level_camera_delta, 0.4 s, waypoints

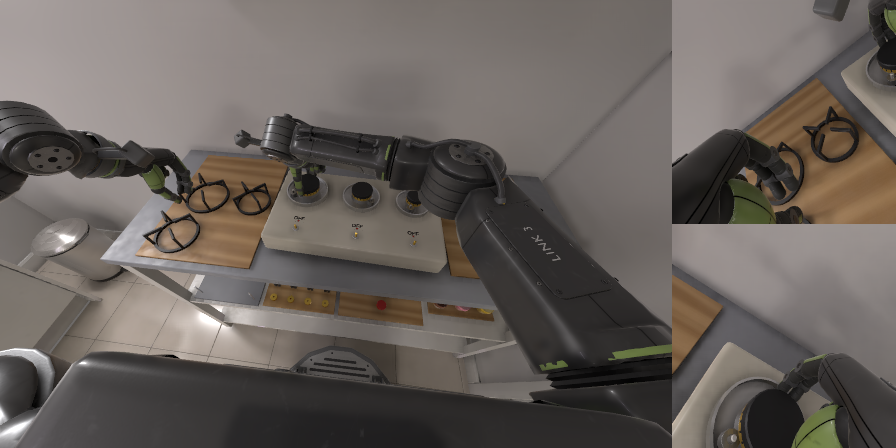R -80 428 462, 1 100 0, 27 0 96, 65, tips 16 7 125, 24 87 125, 7 87 125, -10 43 56, -22 42 51. L -337 351 341, 0 100 0, -10 0 -100, 13, tips 15 -33 124, 24 -61 125, 6 -61 125, -10 -40 66, -21 -39 59. Base. Camera 546, 0 80 59, 100 0 0

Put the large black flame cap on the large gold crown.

R500499500500500500502t500498500i500502500m500502500r500500500l501499500 L500500500t500500500i500500500m500500500r500500499l501500500 B500500500
